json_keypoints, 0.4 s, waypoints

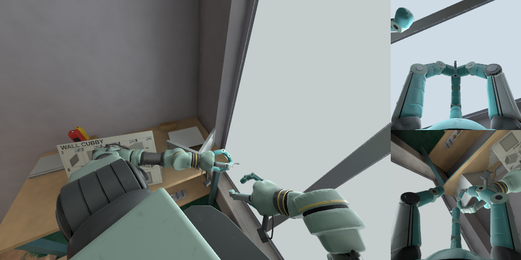R 341 96 1041, 11 61 -78, 2 79 62, 50, tips 0 -33 147, 28 17 146, -28 17 146. L 434 190 1016, 71 -69 -13, -22 -4 -98, 2, tips 0 9 131, 8 -4 131, -8 -4 131. Base. Head 46 41. Camera 84 63 1506, 52 54 -66, 72 -70 0
{"right": {"points": [328.5, 22.7, 1134.5, 340.6, 68.8, 1019.0, 341.8, 123.7, 1062.1], "thumb": [0.0, -33.1, 146.5], "index": [28.3, 16.8, 146.3], "middle": [-28.2, 16.6, 146.2]}, "left": {"points": [348.8, 272.8, 1031.0, 431.8, 189.3, 1005.2, 436.6, 190.3, 1026.5], "thumb": [0.0, 8.6, 131.3], "index": [8.3, -4.5, 131.4], "middle": [-7.6, -4.3, 131.5]}, "base": [0.0, 0.0, 0.000], "head": [0.800, 0.717]}

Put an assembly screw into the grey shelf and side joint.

{"right": {"points": [328.1, 22.7, 1134.7, 340.3, 68.8, 1019.1, 341.4, 123.7, 1062.3], "index": [28.2, 16.7, 146.3], "middle": [-28.3, 16.5, 146.1]}, "left": {"points": [286.6, 284.4, 969.0, 400.1, 244.1, 969.4, 401.8, 254.0, 986.7], "thumb": [0.0, 4.0, 128.3], "index": [3.0, -1.5, 128.0], "middle": [-1.7, -0.4, 126.8]}, "base": [-0.1, -0.2, 0.000]}
